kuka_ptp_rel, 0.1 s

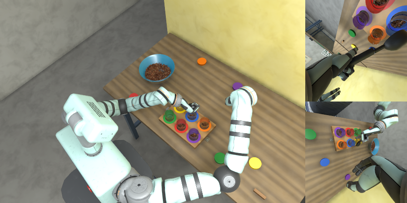R joints 82 54 -41 77 120 -104 -50, 617 -216 328, 61 -20 -77, -23 88 -41, 26, tips 13 20 104, 17 59 105, 4 59 105. L joints 47 13 -29 105 51 -74 -77, 560 -48 221, 96 -21 -19, 27 85 45, 0, tips 55 -80 66, 19 -34 51, 4 -35 46. Torso joints 266. Base. Camera 58 -500 1292, 26 49 -83, 76 -63 -13

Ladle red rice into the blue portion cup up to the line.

R: PTP_REL {A1 -0.02, A2 0.03, A3 0.01, A4 0.06, A5 0.00, A6 0.01, A7 0.02}
R: GRIP(26.0)
L: PTP_REL {A1 -0.50, A2 2.06, A3 2.38, A4 1.36, A5 1.37, A6 -0.64, A7 1.98}
